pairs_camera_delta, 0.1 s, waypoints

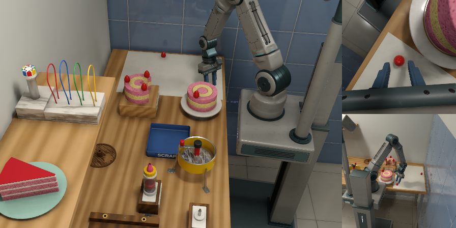R 199 -149 1997, 11 87 49, -82 35 -45, 36. Base. Camera 2095, 3 -75 -66

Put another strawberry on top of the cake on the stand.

position x=+1 y=+10 z=+6 rotation rx=+0.1 ry=+0.4 rz=+0.4 | base forward=+0 left=+0 turn_left=+0.0
